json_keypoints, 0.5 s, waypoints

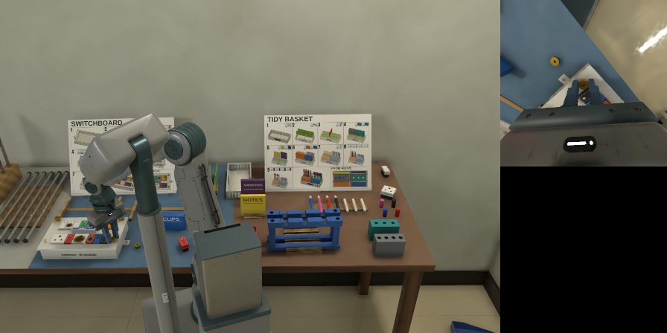R 348 277 73, 0 0 -100, -56 83 0, 19. Base. Camera -884 161 1064, 81 -24 -54, -30 -95 -2
{"arm": {"points": [348.0, 277.6, 192.7, 358.6, 261.5, 72.7, 337.1, 293.5, 72.7]}, "base": [0.0, 0.0, 0.000]}

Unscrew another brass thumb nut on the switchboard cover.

{"arm": {"points": [348.6, 277.1, 196.1, 343.8, 251.8, 76.1, 353.0, 302.5, 76.1]}}
